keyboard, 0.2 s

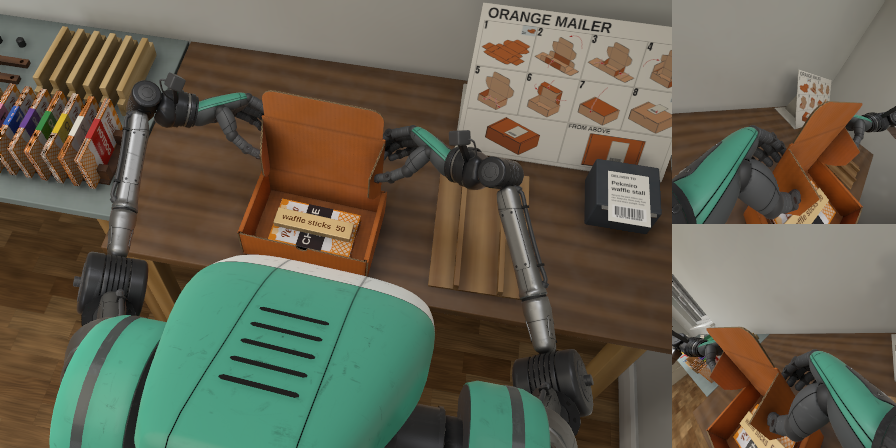R 70 951 705, -86 50 -9, -9 2 100, 46, tips 14 16 124, 21 77 125, 4 77 125, -13 78 122, -27 80 109. L -128 953 757, 71 50 -50, -57 -2 -82, 48, tips 14 -15 124, 21 -77 125, 4 -78 125, -13 -77 122, -27 -80 109. Base. Camera 1890, 0 85 52, 100 1 0

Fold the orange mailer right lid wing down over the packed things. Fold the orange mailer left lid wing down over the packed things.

R> a3 f3 s10 i5 l1 x11 thumb 0 7 -1 index 0 -4 0 middle 0 -2 -1 ring 0 -2 0 little 0 -2 0 L> a3 f3 s10 i5 l1 x9 thumb 0 -6 0 index 0 2 0 ring 0 1 0 little 0 2 0
